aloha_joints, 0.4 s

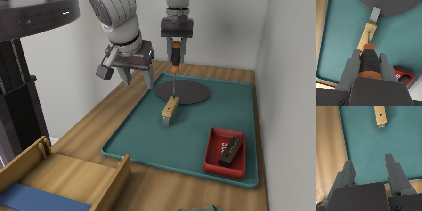R joints 6 27 59 53 38 51 -124, 493 -128 205, -1 48 -88, 100 0 -1, 52. L joints -13 46 24 66 0 43 114, 538 81 204, 0 0 -100, 98 20 0, 30. Torso joints 908. Base. Camera 713 -659 456, -26 83 -49, 95 30 0
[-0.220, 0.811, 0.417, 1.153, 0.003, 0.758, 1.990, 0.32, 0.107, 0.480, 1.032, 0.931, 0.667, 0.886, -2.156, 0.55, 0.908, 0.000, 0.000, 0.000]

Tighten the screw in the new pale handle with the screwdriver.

[-0.225, 0.820, 0.420, 1.148, -0.003, 0.749, 1.349, 0.22, 0.107, 0.486, 1.028, 0.926, 0.665, 0.889, -2.152, 0.55, 0.908, 0.000, 0.000, 0.000]
